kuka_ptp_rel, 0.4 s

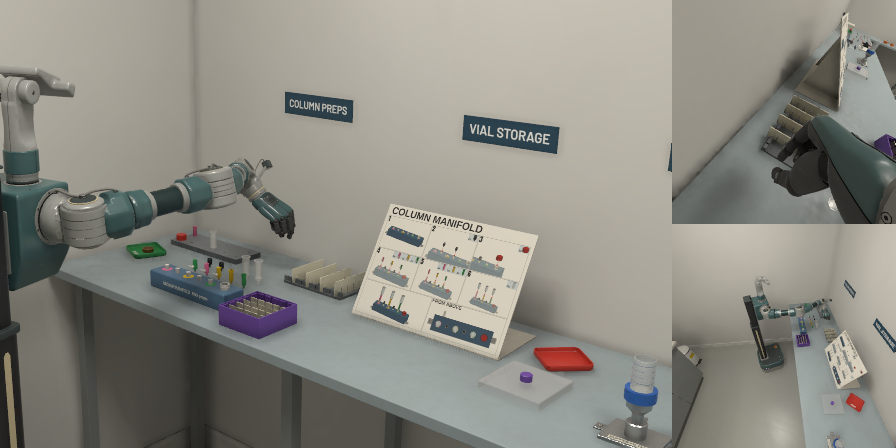R joints 97 26 -105 51 -118 91 -49, 740 -302 958, 34 -4 -94, -14 -99 -1, 2, tips 15 34 124, 16 59 126, 6 44 74, -10 40 66, -21 39 59. Torso joints 636. Base. Camera -1325 -1385 1633, 88 39 -27, 42 -91 3

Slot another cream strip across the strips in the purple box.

PTP_REL {A1 0.08, A2 0.25, A3 0.01, A4 0.37, A5 -0.01, A6 0.04, A7 0.12}
GRIP(2.9)
SET_base({forward 17.9, left 18.0, turn_left -8.01})
